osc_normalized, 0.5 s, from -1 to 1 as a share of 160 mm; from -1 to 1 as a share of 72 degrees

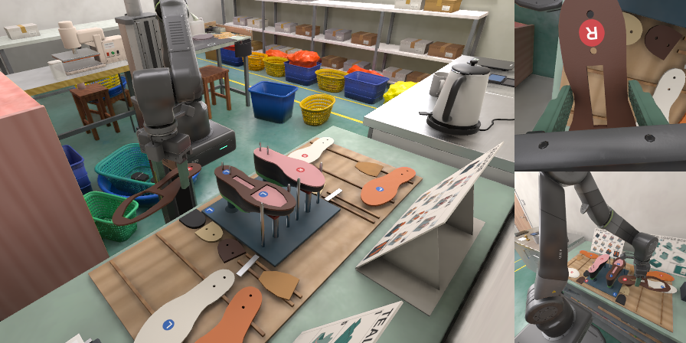R 400 -280 206, 0 -1 -100, 95 32 0, 61. Base. Camera 997 -575 650, -59 58 -56, 71 70 -3

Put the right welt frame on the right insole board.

[0.175, 0.769, 0.156, -0.001, -0.003, 0.388, -0.09, 0.000, 0.000, 0.000]
